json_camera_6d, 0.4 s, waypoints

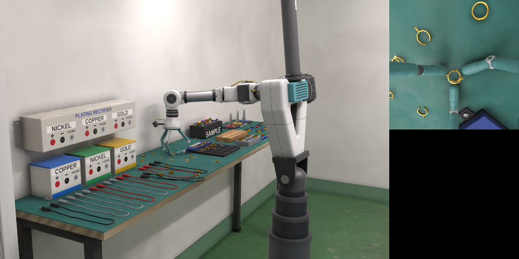R -108 142 2167, -1 99 10, 31 -10 94, 30, tips 0 -21 167, 19 11 168, -19 11 167. Base. Camera 542, 0 -98 -19
{"arm": {"position": [-0.108, 0.142, 2.167], "rotation": [-0.950, -0.042, 0.310, 0.313, -0.096, 0.945], "gripper": 0.030, "thumb": [0.000, -0.021, 0.167], "index": [0.019, 0.011, 0.168], "middle": [-0.019, 0.011, 0.167]}, "base": [0.000, 0.000, 0.000]}

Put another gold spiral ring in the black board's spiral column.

{"arm": {"position": [-0.108, 0.143, 2.168], "rotation": [-0.950, -0.042, 0.311, 0.313, -0.096, 0.945], "gripper": 0.020, "thumb": [0.000, -0.016, 0.167], "index": [0.013, 0.008, 0.168], "middle": [-0.015, 0.009, 0.167]}, "base": [0.000, 0.000, 0.000]}
